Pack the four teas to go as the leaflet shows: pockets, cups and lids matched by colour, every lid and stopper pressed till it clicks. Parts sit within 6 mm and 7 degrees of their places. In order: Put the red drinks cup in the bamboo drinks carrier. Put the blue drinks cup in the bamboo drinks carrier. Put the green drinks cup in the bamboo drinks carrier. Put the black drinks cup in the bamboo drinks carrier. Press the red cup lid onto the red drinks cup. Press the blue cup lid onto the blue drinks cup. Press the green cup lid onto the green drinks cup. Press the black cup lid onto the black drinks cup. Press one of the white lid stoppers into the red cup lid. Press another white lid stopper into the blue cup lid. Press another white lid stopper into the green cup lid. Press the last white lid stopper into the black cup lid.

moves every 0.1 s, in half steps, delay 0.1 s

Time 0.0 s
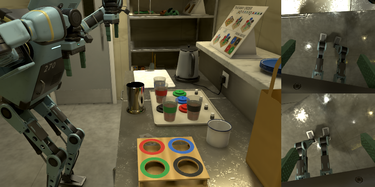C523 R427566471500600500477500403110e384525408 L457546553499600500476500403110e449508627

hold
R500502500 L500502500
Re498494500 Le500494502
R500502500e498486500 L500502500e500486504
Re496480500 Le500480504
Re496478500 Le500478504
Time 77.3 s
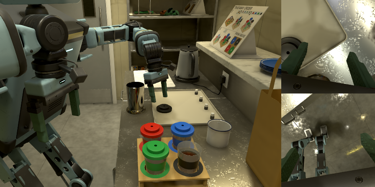C523 R449566361500600500469500405110e400520300 L517603480515597484429499430070e481536557

L511522604498506498500
L512526598498506498500
L511530586500506496500
L507534555
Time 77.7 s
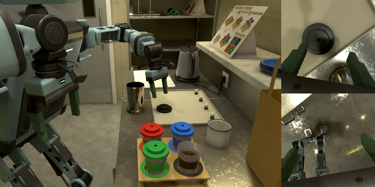C523 R449566361500600500469500405110e400520300 L519609500516597482426500433070e467539569

L503534525
L501522508500500500500
hold
L500500500
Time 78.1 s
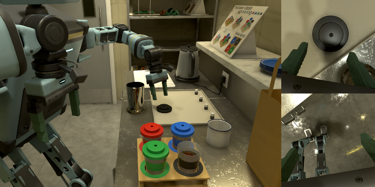C523 R449566361500600500469500405110e400520300 L519613502516597482425500433070e465540570

hold
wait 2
L510510487
L517522476e533500478
L520534472e537500474
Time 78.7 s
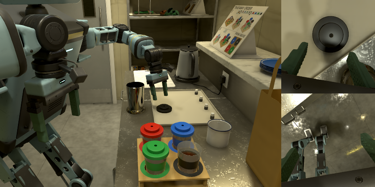C523 R449566361500600500469500405110e400520300 L521614500516597482425500433070e468540568

L519536478
L510534487
L502530496
L500518500
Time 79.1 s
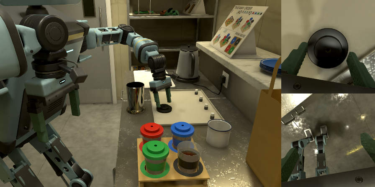C523 R449566361500600500469500405110e400521300 L524622496516597482425500433070e473542564

hold
hold
L500500500500500500473
hold
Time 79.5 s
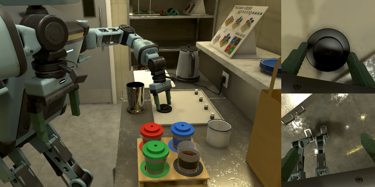C523 R449566361500600500469500405110e400521300 L524623496516597482425500433057e473542564

hold
hold
hold
hold
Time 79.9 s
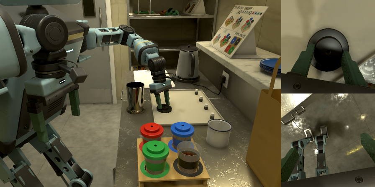C523 R449566361500600500469500405110e400521300 L524623496516597482425500433045e473542564

hold
L500502500500500500496
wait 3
L500480498
L500456496
L502428484
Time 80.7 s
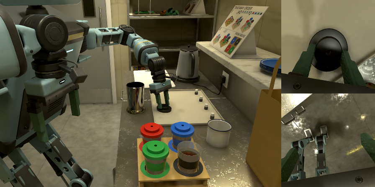C523 R449566361500600500469500405110e400521300 L524620496516597482425500433044e473541565

L502412468
L507414444e529472475
L510430421500498502500e550470454
L512450403e565474433
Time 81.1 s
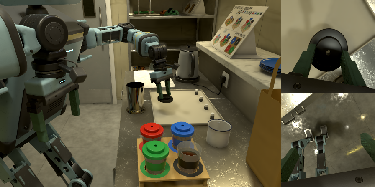C523 R449566361500600500469500405110e400520300 L525603487516597482426500433044e478536559

L513468395500496500500e566478426
L513476393500496500500
L514476391500496500500
L512480389
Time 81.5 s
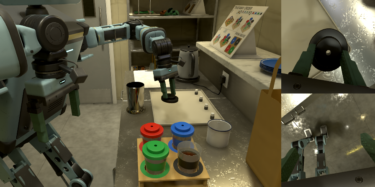C523 R449566361500600500469500405110e400520300 L528596464516597483428500431044e492532542

L514480389500498500500e547486401
L514480391e539484398
L514478391498496498500e531484397
L513478393e523488398
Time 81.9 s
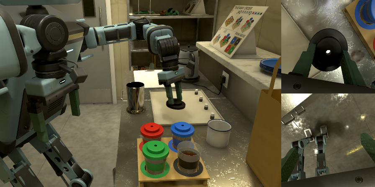C523 R449566361500600500469500405110e400521300 L531591440516597483429500430044e501529520

L514478391500498500500e515488395
L514480391500498500500
L514480389
L513482395498496498500
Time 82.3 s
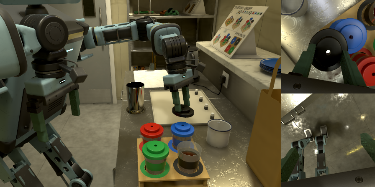C523 R449566361500600500469500405110e400520300 L534586413517597484430500428044e503527496

L512490405
L508508436500498500500
L504524470
L503520492
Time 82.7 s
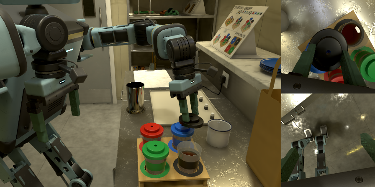C523 R449566360500600500469500405110e400520300 L536587399517597484432500427044e501530480

hold
hold
hold
L496502483e496494483
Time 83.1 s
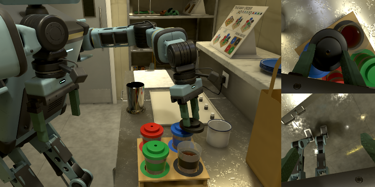C523 R449566361500600500469500405110e400520300 L536588399517597484432500427044e501530480

L491504463
L483506441
L482510433
L487522446
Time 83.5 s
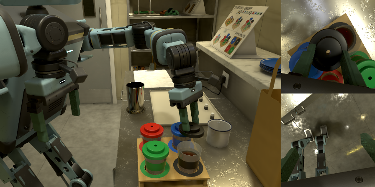C523 R449566361500600500469500405110e400521300 L534589390517597484432500427044e498531469

L492530465
L496534483498500498500
L499536494
L500530498
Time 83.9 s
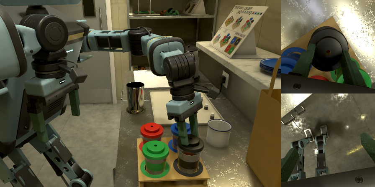C523 R449566361500600500469500405110e400521300 L532596383518597484432500427046e496536464

L500520500
L500522500
L500522500e499504496
L500524500
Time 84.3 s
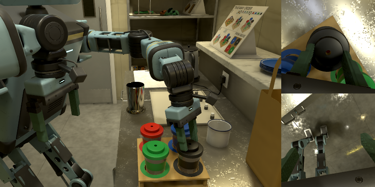C523 R449566361500600500469500405110e400520300 L532599383518597483432500427048e496536464

hold
hold
L500524500502500502490
L500522500502500502510
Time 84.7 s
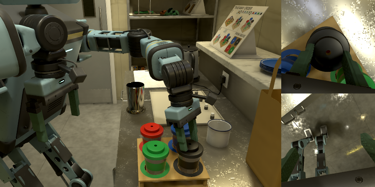C523 R449566361500600500469500405110e400520300 L532599383519597483432500427049e496536464

L500512500502500502508
L502500500502500502507
L500498500
L500498500
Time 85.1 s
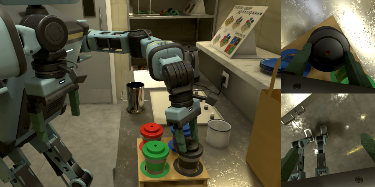C523 R449566361500600500469500405110e400520300 L532599383518597484432500427062e496536463

hold
L500494500
L502480500
L505462507500500500474
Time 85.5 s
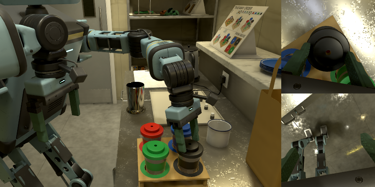C523 R449566361500600500469500405110e400520300 L532598383518597484432500427062e496535463

L519454529498498500500
L534458553498494500500
L549482577498490498500e524480567
L556506588498490498500
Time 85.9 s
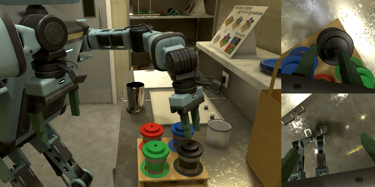C523 R449566361500600500469500405110e400520300 L537589391519597483434500425036e499531473

L555520592498490498500
L553524591498488498500
L551524595498488498500
L549522595498490498500e509506574
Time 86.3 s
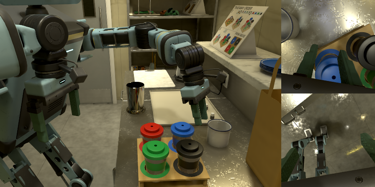C523 R449566361500600500469500405110e400520300 L550594413523596484441500419036e503533490

L546520596498490498500e505502573
L542520598498490498500e501506575
L540522600498490498500e497510574
L536522601498488498500
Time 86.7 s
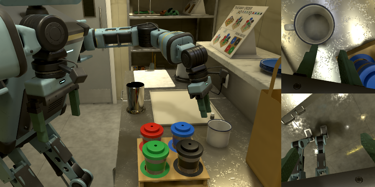C523 R449566361500600500469500405110e400520300 L558597432525595484447500415036e504534507

L532524603498488498500
L530522602498490498500
L528520602498490498500e483506568
L526522602499490496500
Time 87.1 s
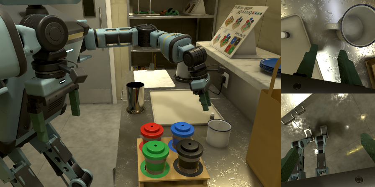C523 R449566361500600500469500405110e400520300 L566603457529595485455500411036e501537522

L522524595499490496500
L518530585500490498500
L511534554500494500500
L505532523
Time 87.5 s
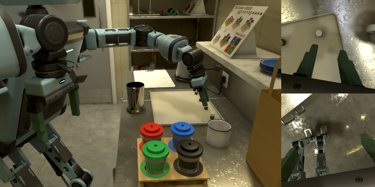C523 R449566361500600500469500405110e400520300 L569608473531594487460500408036e497540532

L501520506
hold
L500502502
hold
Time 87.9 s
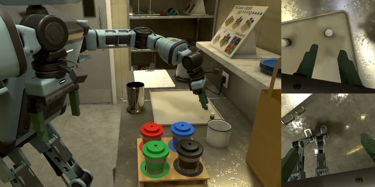C523 R449566361500600500469500405110e400520300 L569611475531594486460500408036e497541532

hold
hold
L515510494
L532520488
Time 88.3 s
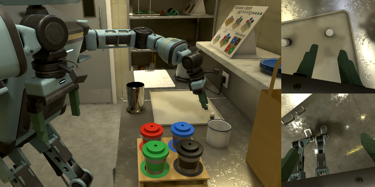C523 R449566361500600500469500405110e400520300 L571612475531594486460500408036e498542531

L536530486e515514458
L532532488
L519534494
L508530497
